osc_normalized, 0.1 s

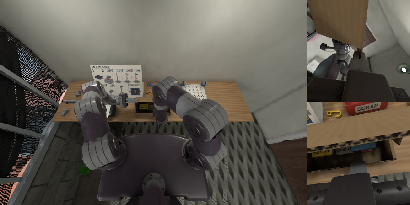R 393 -43 119, 63 0 -78, 1 -100 1, 0. L 419 126 211, -9 -99 9, 68 0 73, 2. Base. Head 0 60. Camera 9 2 902, 50 0 -87, 0 -100 0

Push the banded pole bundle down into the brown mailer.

[0.032, 0.101, -0.026, 0.000, 0.000, 0.000, 1.00, 0.000, 0.000, 0.000, 0.000, 0.000, 0.000, 1.00, 0.000, 0.000, 0.000, 0.000, 0.000]
